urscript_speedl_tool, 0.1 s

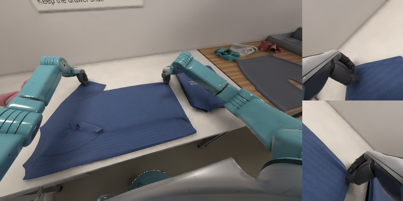R 96 437 497, 0 100 0, -26 0 97, 8, tips 15 32 125, 21 55 126, 4 54 126. L -418 439 486, 0 100 0, 26 0 -97, 11, tips 15 -33 124, 21 -61 125, 4 -57 125. Base. Head -15 52. Camera 1274, 0 79 62, 100 0 0

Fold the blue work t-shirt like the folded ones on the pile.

speedl(in_tool([0.000, 0.000, 0.000, 0.00, 0.00, 0.00]), a=5) # right
rq_move(255) # right
set_thumb([0.000, 0.014, 0.000]) # right
set_index([0.000, -0.018, 0.000]) # right
set_middle([0.000, -0.016, 0.000]) # right
speedl(in_tool([0.000, 0.000, 0.000, 0.00, 0.00, 0.00]), a=5) # left
rq_move(244) # left
set_thumb([0.000, 0.000, 0.000]) # left
set_index([0.000, 0.011, 0.000]) # left
set_middle([0.000, 0.015, 0.000]) # left
set_base([0.000, 0.000, 0.00])
set_head([0.00, 0.00])
